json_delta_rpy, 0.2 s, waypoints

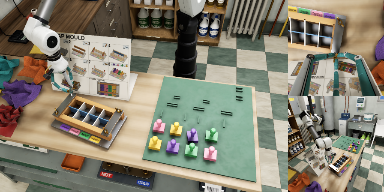R -102 -772 101, 0 0 -100, -100 1 0, 11, tips 0 -12 199, 8 4 200, -13 8 202. Base. Camera 708 -1007 914, -49 42 -76, 70 71 -6

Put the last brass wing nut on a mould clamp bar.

{"arm": {"position": {"x": 1.8, "y": -0.3, "z": -0.7}, "rotation": {"roll": -0.1, "pitch": -0.5, "yaw": 0.0}, "grip": 0.00, "thumb": {"thumb_x": 0.0, "thumb_y": 3.8, "thumb_z": -1.6}, "index": {"index_x": -3.8, "index_y": -3.6, "index_z": -1.6}, "middle": {"middle_x": 2.9, "middle_y": -2.5, "middle_z": -1.3}}}
